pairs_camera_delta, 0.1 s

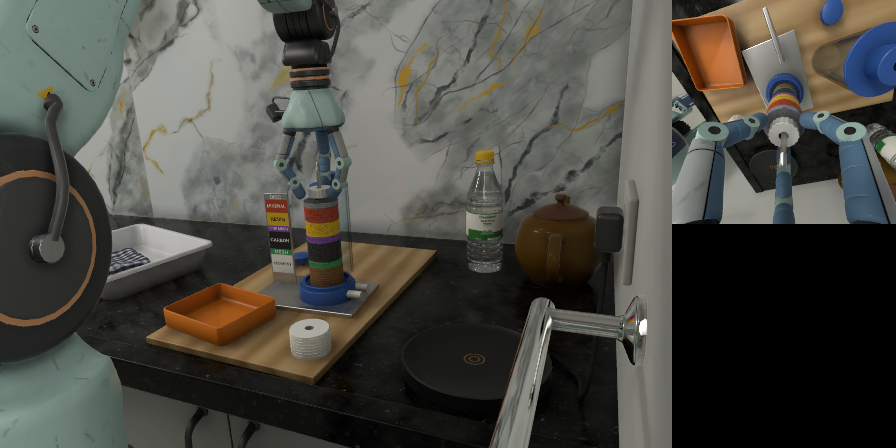R -27 -57 820, 7 96 27, 95 -14 27, 42, tips 0 -29 147, 25 14 147, -25 14 147. Base. Camera 369, -7 -96 -28

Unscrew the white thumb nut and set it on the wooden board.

position x=+0 y=+0 z=+0 rotation rx=+2.1 ry=+26.5 rz=+7.4 grip=+1 thumb thumb_x=+0 thumb_y=+0 thumb_z=+0 index index_x=+0 index_y=+0 index_z=+0 middle middle_x=+0 middle_y=-1 middle_z=+0
